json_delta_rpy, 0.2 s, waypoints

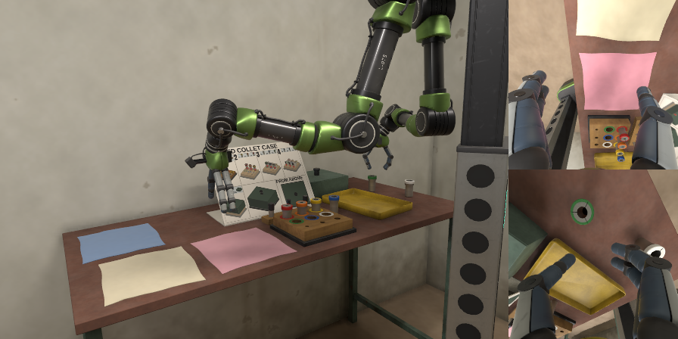R 306 -414 132, 1 1 -100, -90 -43 -1, 52, tips 0 -35 145, 12 34 146, -12 33 146. L 467 492 193, 0 0 -100, 85 -53 0, 126, tips 0 75 145, 12 -74 147, -12 -74 147. Base. Camera -179 1237 474, 56 -80 -20, -82 -57 -4

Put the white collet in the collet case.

{"right": {"position": {"x": -66.9, "y": -14.6, "z": -2.2}, "rotation": {"roll": -0.7, "pitch": 0.3, "yaw": -11.0}, "thumb": {"thumb_x": 0.0, "thumb_y": -0.2, "thumb_z": 0.0}, "index": {"index_x": 0.0, "index_y": 0.3, "index_z": 0.0}, "middle": {"middle_x": 0.0, "middle_y": 0.3, "middle_z": 0.0}}, "left": {"position": {"x": 0.2, "y": 0.2, "z": -0.2}}, "base": {"forward": 0.0, "left": -0.1, "turn_left": 0.0}}
